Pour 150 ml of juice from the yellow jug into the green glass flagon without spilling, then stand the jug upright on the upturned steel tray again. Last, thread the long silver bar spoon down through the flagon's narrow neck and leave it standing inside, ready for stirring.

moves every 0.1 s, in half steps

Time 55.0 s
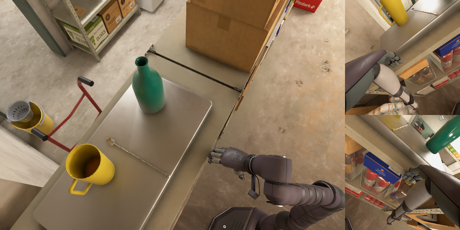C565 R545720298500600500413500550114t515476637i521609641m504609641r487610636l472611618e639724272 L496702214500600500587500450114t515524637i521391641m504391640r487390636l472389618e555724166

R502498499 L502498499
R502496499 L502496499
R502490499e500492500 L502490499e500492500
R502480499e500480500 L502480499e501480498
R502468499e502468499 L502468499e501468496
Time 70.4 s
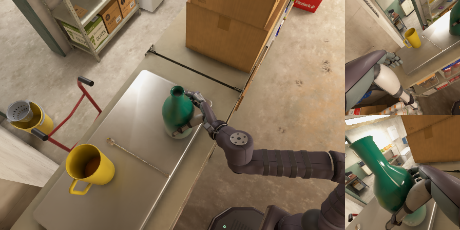C565 R499676338416550520523500597114t515466632i521619635m504619635r487620630l471617615e631657281 L496633214500600500587500450114t515524637i521391641m504391640r487390636l472389618e555655166

R528476492t499498498m500503498l500505496
R545462489t500499499l500505496
R562446483
R577434481
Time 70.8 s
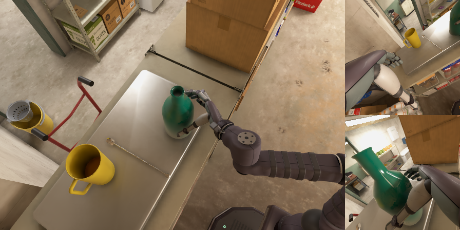C565 R504672337416550520523500597114t515463630i521622633m504622633r487623629l471620613e636656277 L496633214500600500587500450114t515524637i521391641m504391640r487390636l472389618e555655166

R585424475
R587420468
R572422449500498500500
R546430424500496500500e540496458
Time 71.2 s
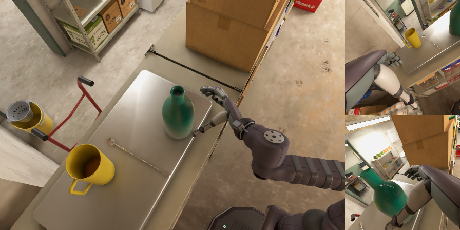C565 R516660332416550520523500597114t515463630i521622633m504622633r487623629l471620612e645655269 L496633214500600500587500450114t515524637i521391641m504391640r487390636l472389618e555655166

R512442399500494500500
R479458383501492498500
R452470375501490498500
R434480373500488500500
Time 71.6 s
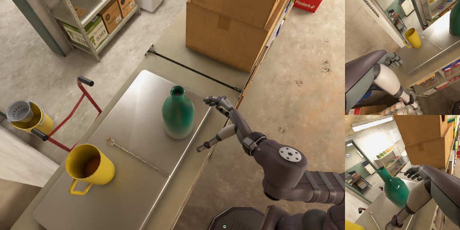C565 R517653319415550517520500598114t515463630i521622633m504622633r487623629l471620612e647654267 L496633214500600500587500450114t515524637i521391641m504391640r487390636l472389618e555655166

R419484382500486500500
R405488394500484500500
R389494412500480500500
R375498435499476502500
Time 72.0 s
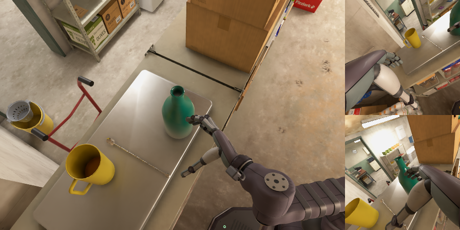C565 R502651299414551510512500599114t515463630i521622633m504622633r487623629l471620612e635655274 L496633214500600500587500450114t515524637i521391641m504391640r487390636l472389618e555655166

R364504459499474502500
R360508481499472502500
R357512497499470502500
R355514509499470502500
